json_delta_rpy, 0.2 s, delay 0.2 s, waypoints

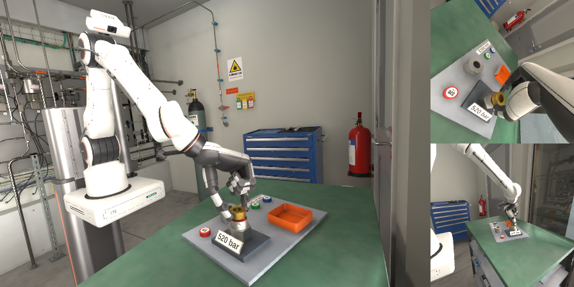R 627 65 108, 33 -8 -94, 24 97 0, 21, tips 21 35 176, 21 94 178, 9 62 102, -14 57 90, -30 56 81. Base. Camera 915 -379 364, -60 79 -14, 80 59 -10

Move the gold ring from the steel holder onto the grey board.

{"arm": {"position": {"x": -3.0, "y": 4.0, "z": 15.0}, "rotation": {"roll": 0.0, "pitch": 0.5, "yaw": 0.2}, "grip": 0.05, "thumb": {"thumb_x": 0.8, "thumb_y": 12.6, "thumb_z": -2.6}, "index": {"index_x": 1.0, "index_y": -10.4, "index_z": -2.6}, "middle": {"middle_x": 0.1, "middle_y": 0.0, "middle_z": -6.6}, "ring": {"ring_x": 0.1, "ring_y": 1.1, "ring_z": -6.4}, "little": {"little_x": 0.2, "little_y": 1.9, "little_z": -5.3}}, "base": {"forward": 0.2, "left": 0.2, "turn_left": 0.0}}
